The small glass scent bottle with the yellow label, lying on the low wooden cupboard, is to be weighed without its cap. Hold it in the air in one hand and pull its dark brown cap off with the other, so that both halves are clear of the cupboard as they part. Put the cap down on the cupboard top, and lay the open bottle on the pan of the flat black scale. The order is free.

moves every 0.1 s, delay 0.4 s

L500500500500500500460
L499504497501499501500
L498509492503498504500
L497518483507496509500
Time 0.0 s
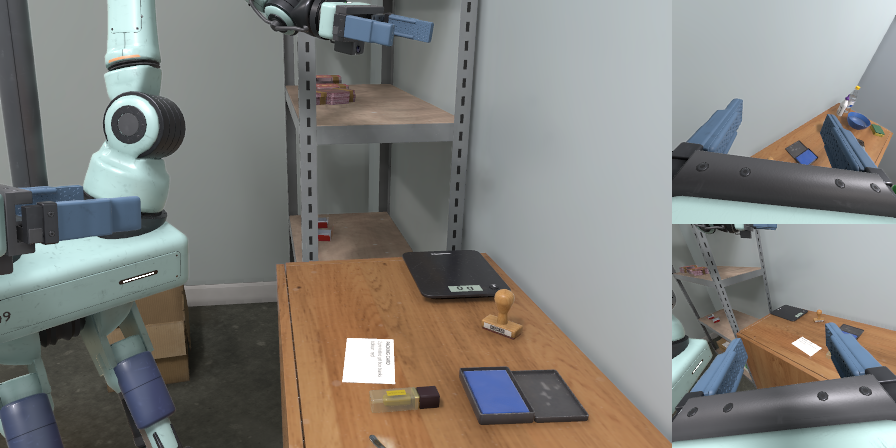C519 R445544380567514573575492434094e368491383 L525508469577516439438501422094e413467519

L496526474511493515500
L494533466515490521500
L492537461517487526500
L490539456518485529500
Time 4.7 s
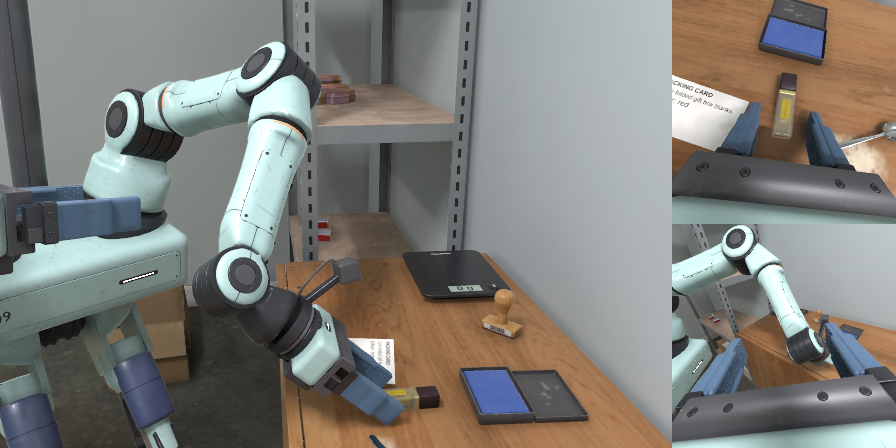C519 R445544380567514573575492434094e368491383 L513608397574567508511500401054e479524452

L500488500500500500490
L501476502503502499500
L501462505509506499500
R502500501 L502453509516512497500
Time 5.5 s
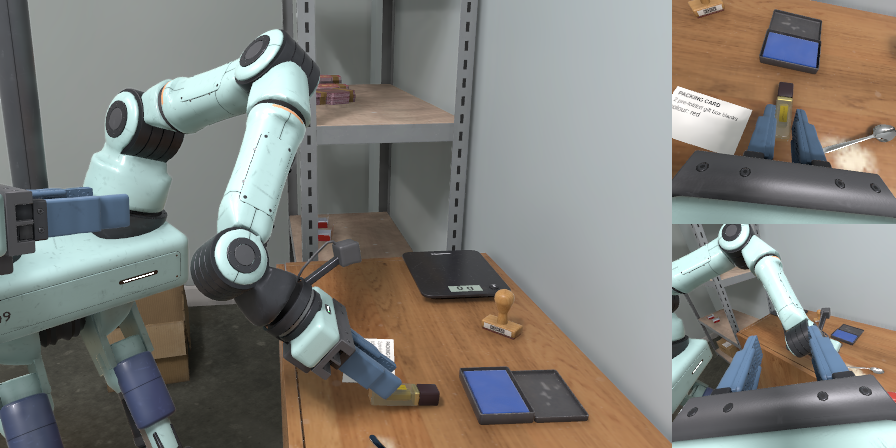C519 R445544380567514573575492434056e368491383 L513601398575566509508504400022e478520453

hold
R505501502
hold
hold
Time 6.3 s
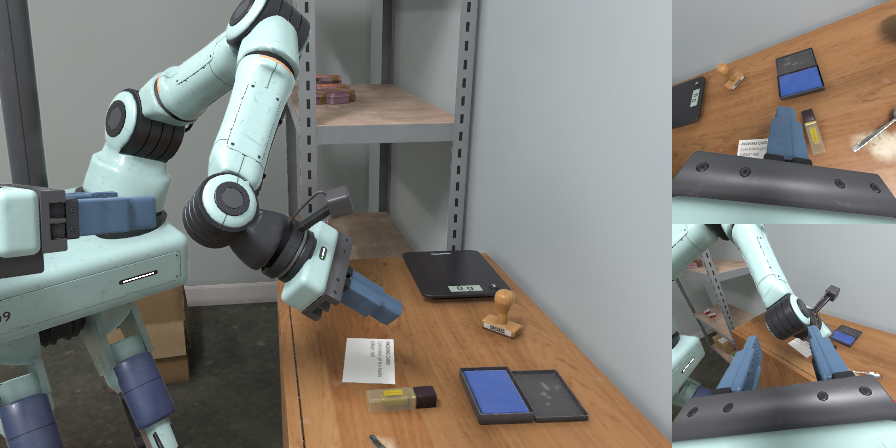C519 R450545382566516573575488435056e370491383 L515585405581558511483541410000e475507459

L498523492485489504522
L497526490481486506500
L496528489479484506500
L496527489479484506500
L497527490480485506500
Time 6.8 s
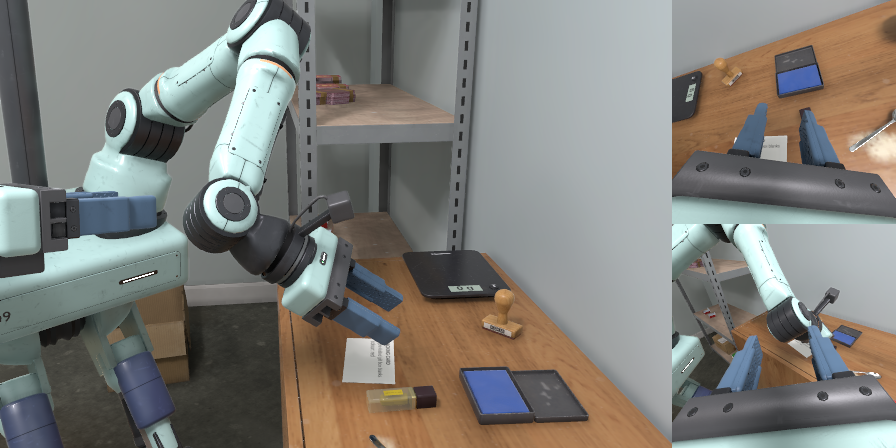C519 R450545382566516573575488435056e370491383 L514587404580559511486537408040e475509458

L498527491483488505500
L500527493487490504500
L501525495491494502500
L503522497
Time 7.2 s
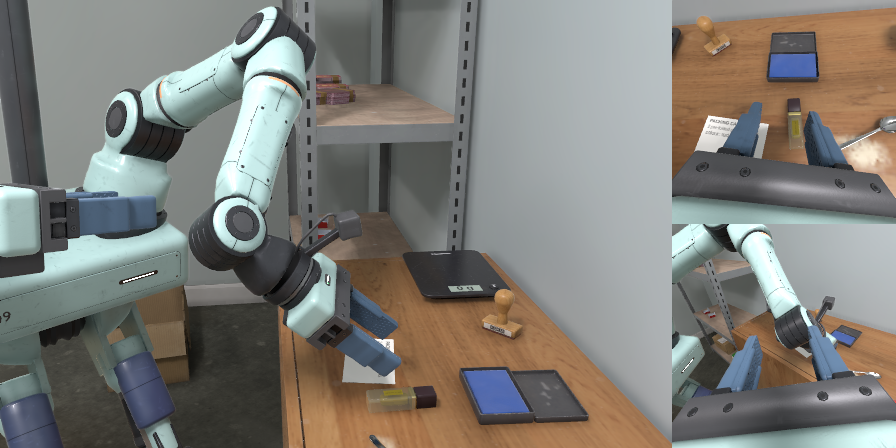C519 R450545382566516573575488435056e370491383 L514594401575565511497520402052e477514456

L503517498
L503512499
L502507500
L501504500
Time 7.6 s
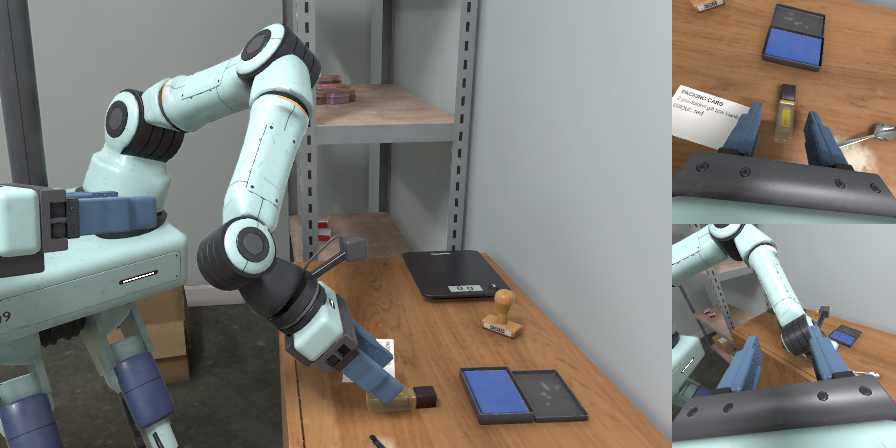C519 R450545382566516573575488435056e370491383 L513603398571570508510502401052e479519455

hold
hold
hold
L500500500500500500460
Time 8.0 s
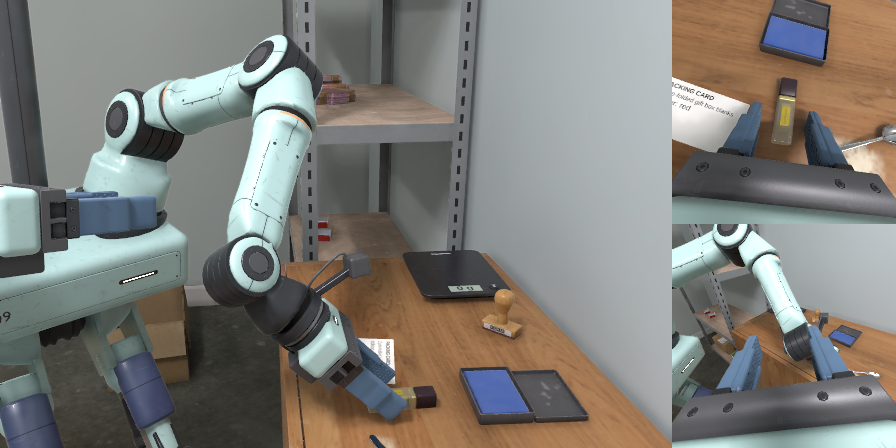C519 R450545382566516573575488435056e370491383 L514608398570571508511499401052e479522454

L500500500500500500460
L500500500500500500460
L500500500500500500479
hold
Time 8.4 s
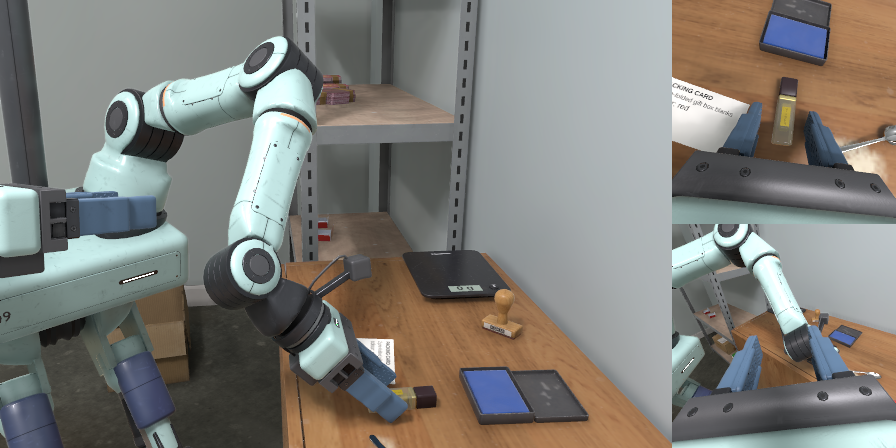C519 R450545382566516573575488435056e370491383 L514608398570571508511499401052e479523454

hold
L500498500
L500492500
L500483501501500500500
L501469503506504499500
L501457506512509498500
L502452510520515497500
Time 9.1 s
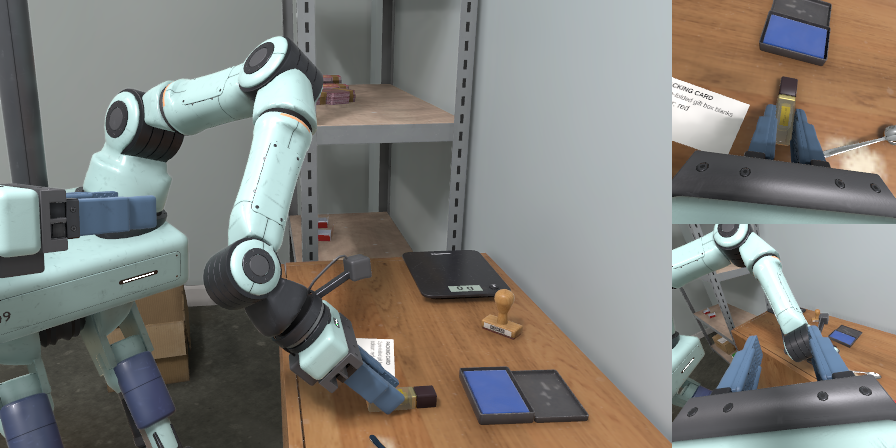C519 R450545382566516573575488435056e370491383 L514608398570571508511500401021e479523454

L502454513525520496500
R503501502499500500500 L502459517529523495500
R507502503498500500500 L502464518530525495500
R515504507496499499500 L501466519528527497500
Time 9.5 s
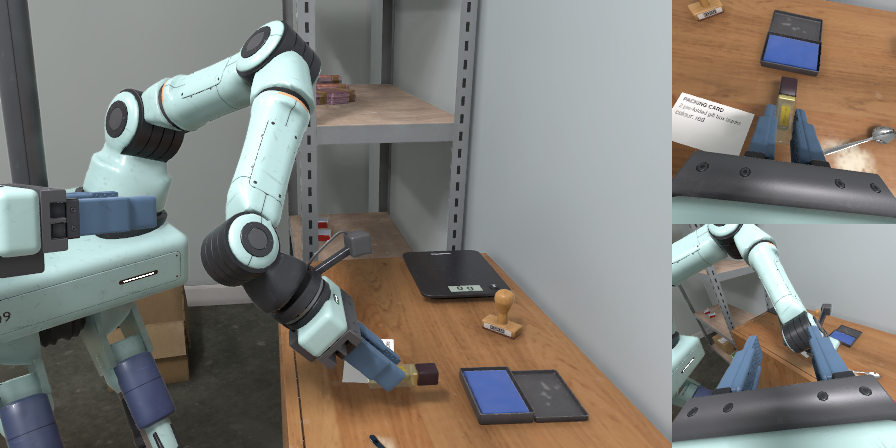C519 R450545382566516573575488435056e370491383 L514601399571570509508504400021e478518455

R523506509494499498500 L500466520525530500500
R533509513490498497500 L497465520520533504500
R541511516486497497500 L495463520516535508500
R549512519481496496500 L492462520512536512500
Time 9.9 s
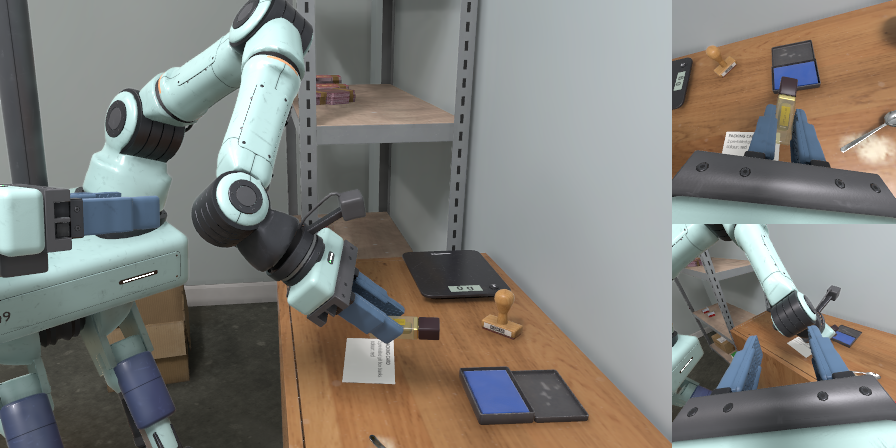C519 R451546382566517573575487435056e370491383 L515587404577563510484535408021e476508459

R554513520477496495500 L490461520510537514500
R557513521475496495500 L490464520508538514500
R558514521473496495500 L490468519506538513500
R557514520473495495500 L492475517504539509500
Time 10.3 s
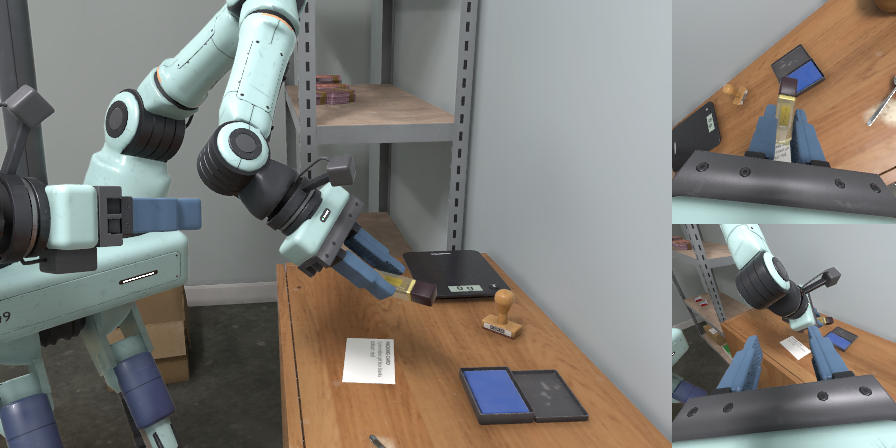C519 R459548386565522573576480438056e375492384 L514577409577564500457551425021e474496470

R555515520473495495500 L495482515502540505500
R550515519475496495500 L499492512499541500500
R544515518478497496500 L502499510496539496500
R533512514484498497500 L503504507494532494500
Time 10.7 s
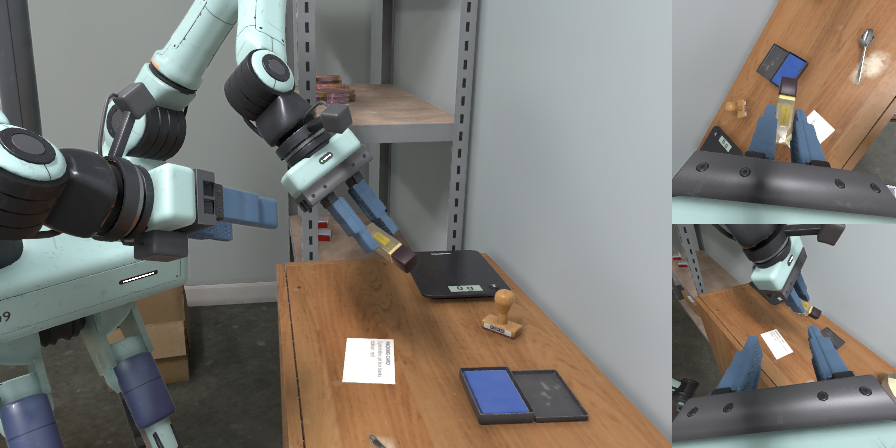C519 R478553393563538568577460451056e384494387 L511565416559577477423547457021e466482490

R523510510489498498500 L503505504494524494500
R515507506493499499500 L501506502494518496500
R511506505495499500500 L500507501495515497500
R510505505496500500500 L502506502495513497500e502501499
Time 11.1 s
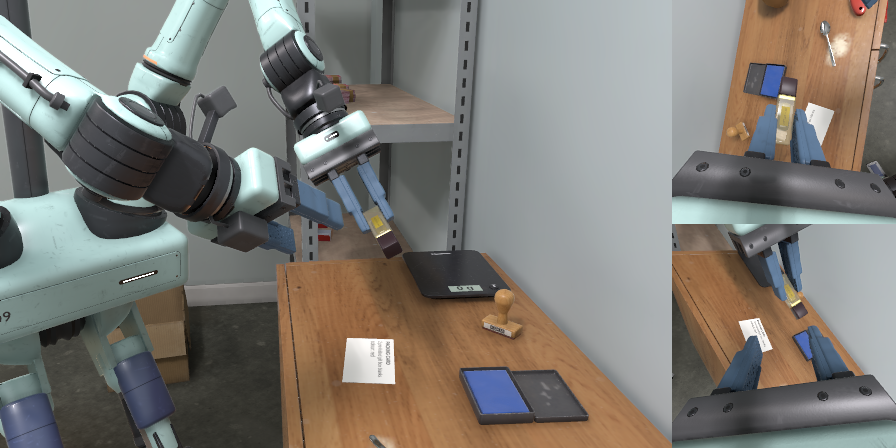C519 R493557399562551559577445467056e394496391 L511563420544577454411546492021e457475501

R510505505496500500500 L503506502493514496500
R511507507496499499500 L504507502490517495500
R512508507496499499500 L504507503488520494500
R511508507 L503506505488520495500
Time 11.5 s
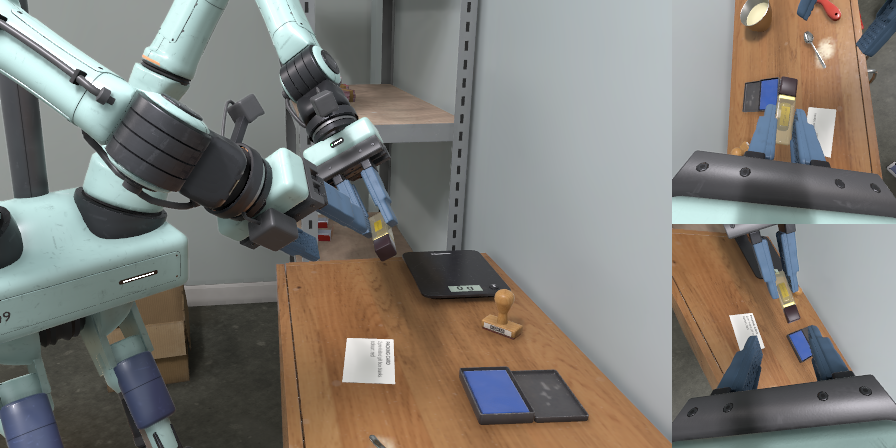C519 R498559401562555556577442473056e398497394 L511565421537572441414550507021e457475504

R508506506 L502503506489517496500
L500499506491513498500
L500497505494509499500
hold
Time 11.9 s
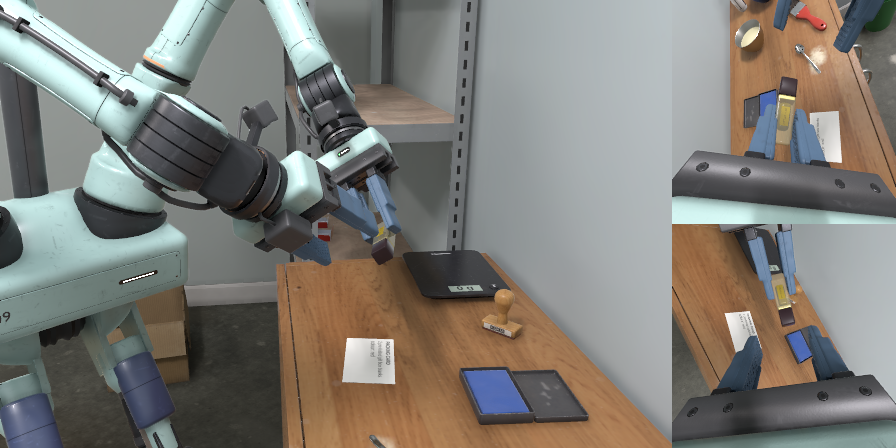C519 R501561403562557554576440476056e401498395 L512567421530566431418555516021e459476503

hold
L500500500499501500500
L500500500
hold
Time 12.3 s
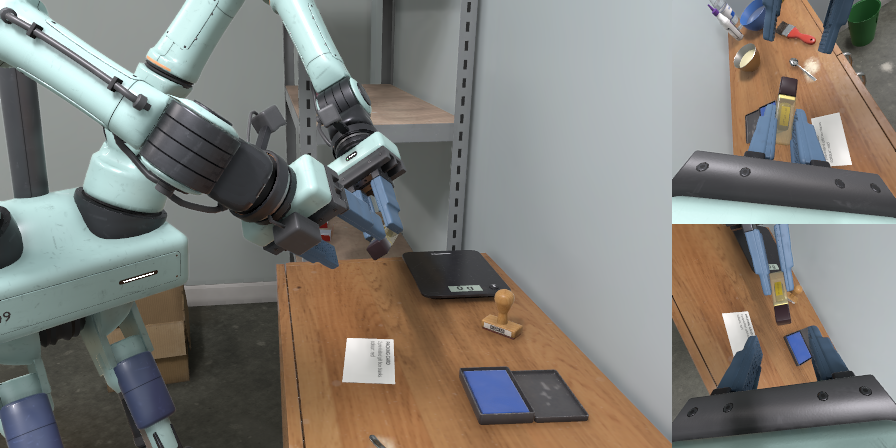C519 R503563405562557553576440477056e402499396 L513567423520557420423560523021e463478504

hold
R502501503
R505502506
R509505513
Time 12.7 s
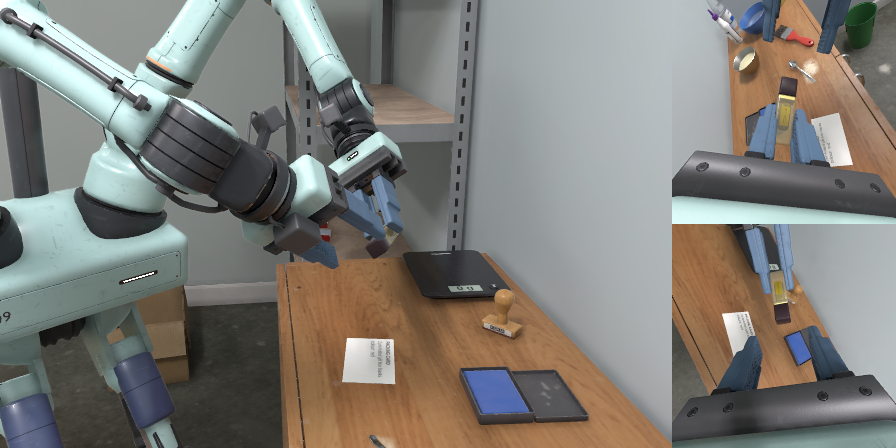C519 R503563405562557554576440476056e402499396 L513567423519556419424560524021e463479504

R512506517
R513507520
R513507520
R511506517
R509505514
